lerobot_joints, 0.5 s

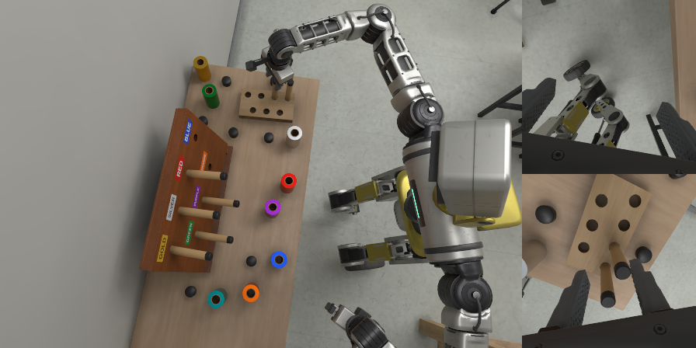R joints 95 82 -86 98 88 -95 -8, 403 -467 204, 7 -5 -100, 39 -92 7, 45. L joints 85 79 -78 136 95 -96 104, 300 280 182, 0 0 -100, 73 -68 0, 110. Torso joints 407. Base. Camera 512 80 1228, -3 -23 -97, -99 13 0
{"right_j1.pos": 95.2, "right_j2.pos": 82.4, "right_j3.pos": -86.2, "right_j4.pos": 97.8, "right_j5.pos": 88.3, "right_j6.pos": -95.4, "right_j7.pos": -8.0, "right_grip.pos": 41, "left_j1.pos": 85.5, "left_j2.pos": 78.6, "left_j3.pos": -77.9, "left_j4.pos": 135.7, "left_j5.pos": 94.9, "left_j6.pos": -96.0, "left_j7.pos": 104.1, "left_grip.pos": 100, "t1.pos": 406.7, "forward.pos": 0.0, "left.pos": 0.0, "turn_left.pos": 0.0}

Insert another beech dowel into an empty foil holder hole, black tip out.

{"right_j1.pos": 94.3, "right_j2.pos": 82.8, "right_j3.pos": -86.2, "right_j4.pos": 91.7, "right_j5.pos": 90.8, "right_j6.pos": -97.9, "right_j7.pos": -11.8, "right_grip.pos": 41, "left_j1.pos": 85.5, "left_j2.pos": 78.5, "left_j3.pos": -77.9, "left_j4.pos": 135.7, "left_j5.pos": 94.8, "left_j6.pos": -96.0, "left_j7.pos": 104.1, "left_grip.pos": 100, "t1.pos": 406.7, "forward.pos": 0.0, "left.pos": 0.0, "turn_left.pos": 0.0}
